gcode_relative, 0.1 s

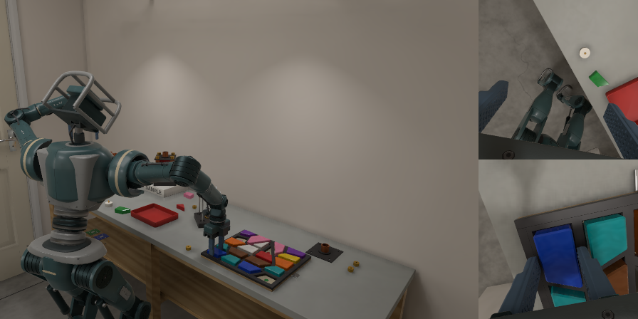R 166 -523 29, -1 1 -100, 95 -33 -1, 43. L 369 287 373, 0 -1 -100, 46 -89 1, 110. Base. Camera -1045 -1010 764, 92 31 -26, 33 -94 4

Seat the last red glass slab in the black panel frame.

T1 G91 G1 X2.7 Y1.8 Z8.5
